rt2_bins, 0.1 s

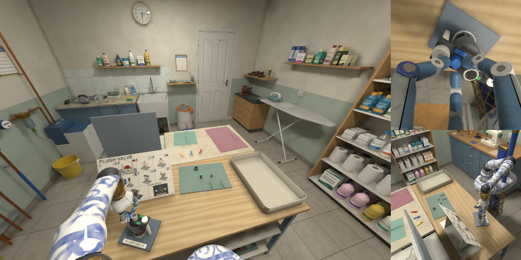R 415 345 987, 1 -1 -100, -45 -89 0, 19, tips 0 -17 146, 15 9 146, -14 8 146. Base. Camera 27 128 1623, 83 -22 -51, -25 -97 0

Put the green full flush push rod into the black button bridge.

0 128 128 128 128 128 128 219 128 128 129 127 128 129 128 129 129 128 128 128
